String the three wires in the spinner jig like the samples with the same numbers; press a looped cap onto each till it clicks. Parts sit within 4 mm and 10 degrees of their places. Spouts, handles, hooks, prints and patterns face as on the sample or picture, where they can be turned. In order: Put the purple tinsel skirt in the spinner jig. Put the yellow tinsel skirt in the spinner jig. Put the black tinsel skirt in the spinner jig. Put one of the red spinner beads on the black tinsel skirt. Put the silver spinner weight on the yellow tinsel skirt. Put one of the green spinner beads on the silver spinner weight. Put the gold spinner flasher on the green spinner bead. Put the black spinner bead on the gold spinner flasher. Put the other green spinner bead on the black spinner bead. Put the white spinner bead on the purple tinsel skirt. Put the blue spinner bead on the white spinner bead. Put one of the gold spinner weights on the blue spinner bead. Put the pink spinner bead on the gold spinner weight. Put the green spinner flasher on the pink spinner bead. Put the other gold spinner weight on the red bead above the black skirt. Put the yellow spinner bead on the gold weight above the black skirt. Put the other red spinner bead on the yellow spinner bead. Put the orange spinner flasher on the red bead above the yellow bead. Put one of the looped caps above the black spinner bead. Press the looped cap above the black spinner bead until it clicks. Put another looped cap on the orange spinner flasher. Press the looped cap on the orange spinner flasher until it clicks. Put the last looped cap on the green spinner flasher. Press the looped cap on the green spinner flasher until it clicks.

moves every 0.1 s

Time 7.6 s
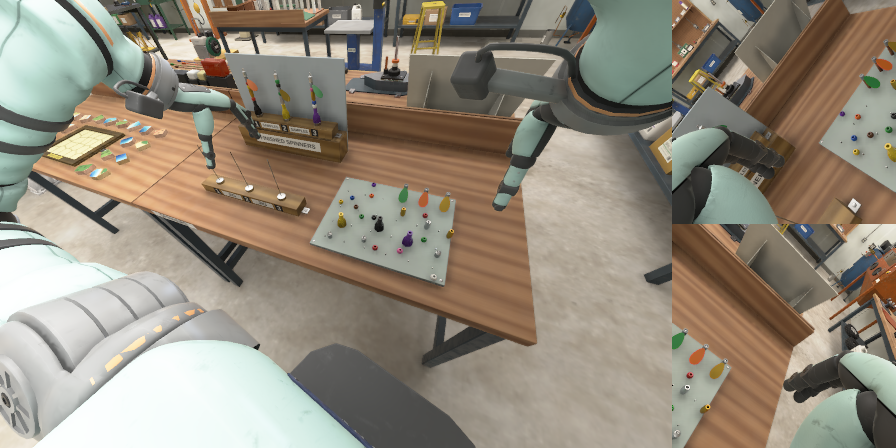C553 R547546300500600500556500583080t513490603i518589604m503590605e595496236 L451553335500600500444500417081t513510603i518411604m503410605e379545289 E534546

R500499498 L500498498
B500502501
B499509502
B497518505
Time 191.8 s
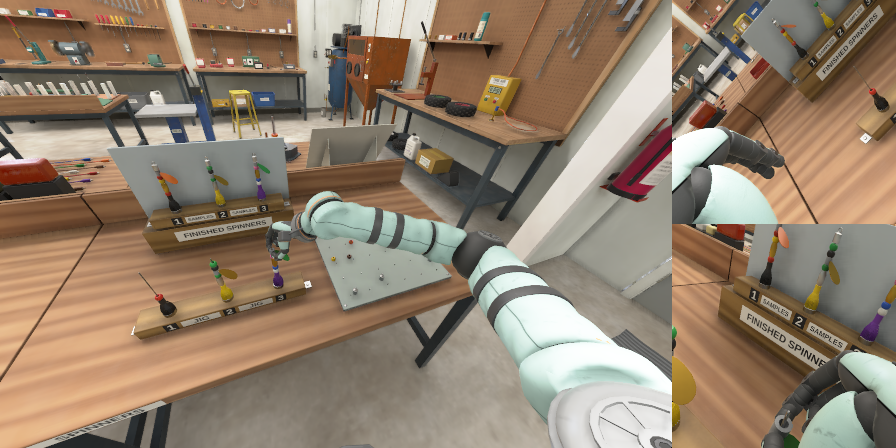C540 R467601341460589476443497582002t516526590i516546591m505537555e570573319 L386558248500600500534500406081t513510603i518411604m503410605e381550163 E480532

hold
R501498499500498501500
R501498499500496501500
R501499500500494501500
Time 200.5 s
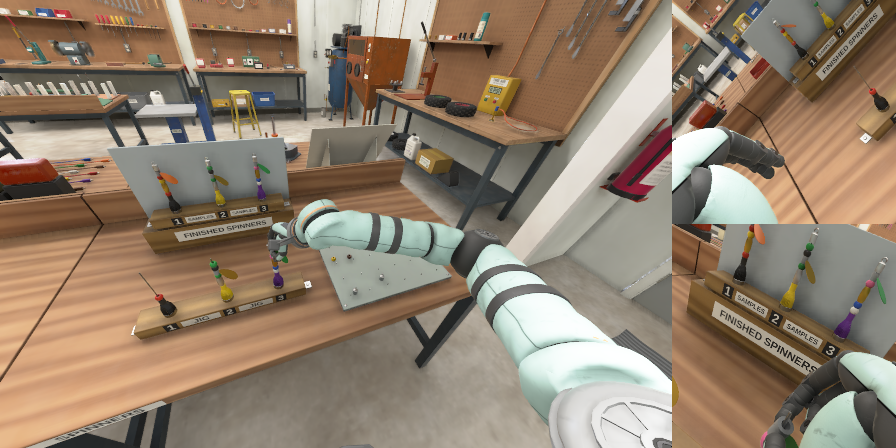C540 R467601342460591489455491589002t515527590i516546592m506536556e569573319 L386558248501600500534500406081t513510603i518411604m503410605e381550163 E480532

R501499499501497499500
R501498500501496498500m500501499
R501498500502495498500
R501498499502495498500
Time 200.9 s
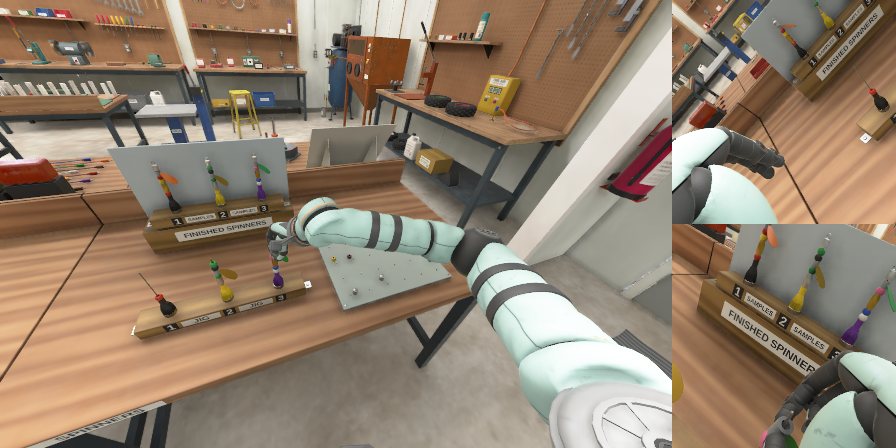C540 R467601342464592489449491586002t515527590i516546592m506537555e569572320 L386558248501600500534500406081t513510603i518411604m503410605e381550163 E480532

R501498499501496498500
R501498500501496498500
R501498500501496498500
R501498499501496498500
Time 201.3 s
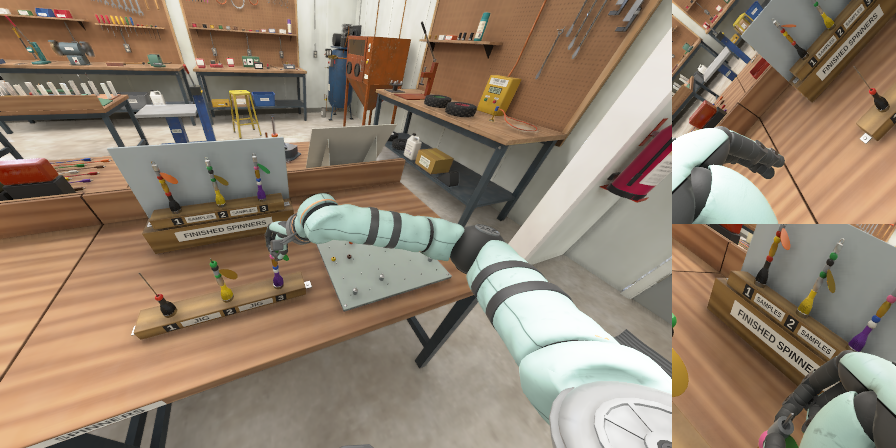C540 R467601342467594488444491582002t515527590i516546592m506537555e569571320 L386558248501600500534500406081t513510603i518411604m503410605e381550163 E480532

R501499499501496498500
R501499499501497499500
R501499499501498499500
R502499500
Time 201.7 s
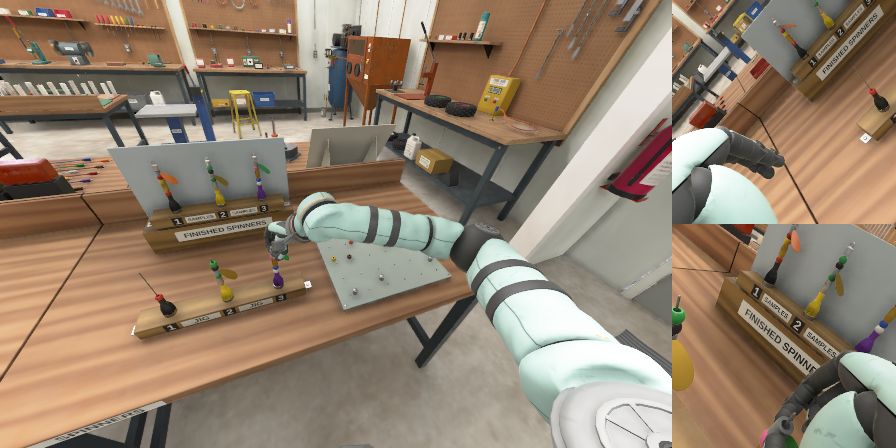C540 R467601341470595488440491580002t515527590i516546592m506537555e568570320 L386558248501600500534500406081t513510603i518411604m503410605e381550163 E480532

hold
hold
R501499499
Rt500503499i500497499
Rt500501500i500499500
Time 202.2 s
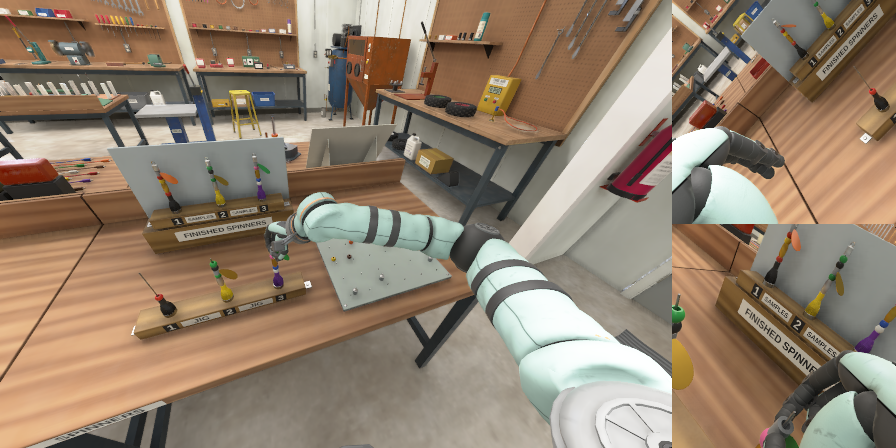C540 R467601342470595488440491580002t515527590i516546592m506537555e568570320 L386558248501600500534500406081t513510603i518411604m503410605e381550163 E480532

Rt500499500i500501500
Rt500498500
Rt500498500i500502500
Rt500497500i500503500
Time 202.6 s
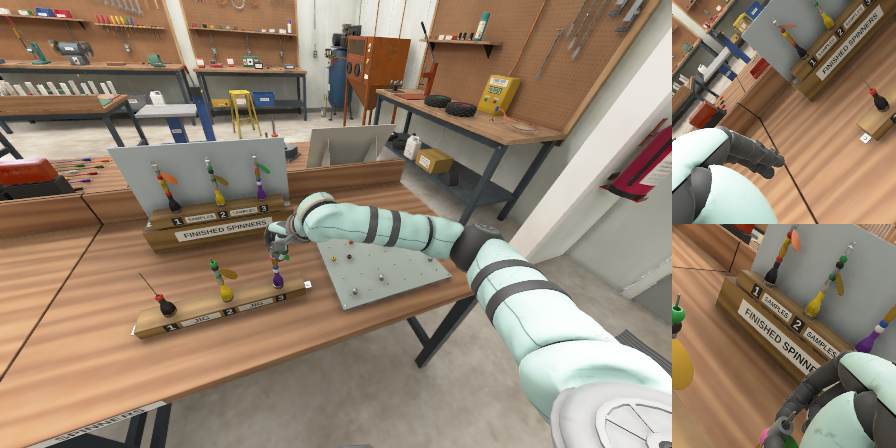C540 R467601342470595488440491580005t515525590i516548592m506537555e568570320 L386558248501600500534500406081t513510603i518411604m503410605e381550163 E480532

Rt499495500i499507499m500500501
Rt499494500i499509499m500499504
Rt500498500m500500505
Ri499504500m500500505
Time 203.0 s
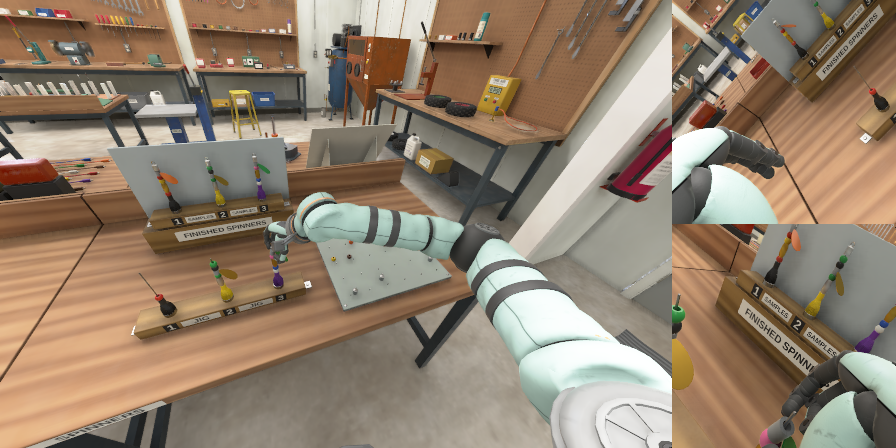C540 R467601342470595488440491580015t514520590i515557591m506537559e568570320 L386558248501600500534500406081t513510603i518411604m503410605e381550163 E480532

Rt500501500m500500504
hold
hold
R506495503
R512492507
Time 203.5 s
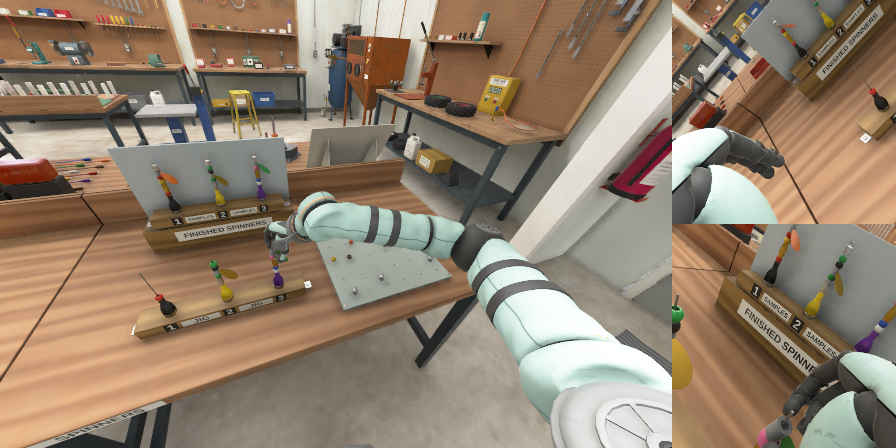C540 R468600342470595488440491580014t514520590i514558591m506537562e569570320 L386558248501600500534500406081t513510603i518411604m503410605e381550163 E480532

R521491513
R529493518499502501500
R538501521499505501500
R544509523499506501500
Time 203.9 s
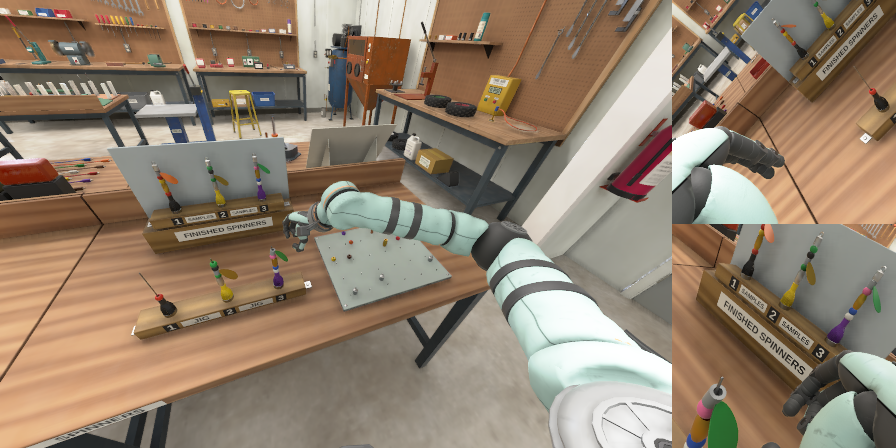C540 R480599350469594488443491582014t514520590i514558591m506537562e579567318 L386558248501600500534500406081t513510603i518411604m503410605e381550163 E480532

R546513524498507501500
R546515524498508501500
R546515523498508501500
R545515523498507501500
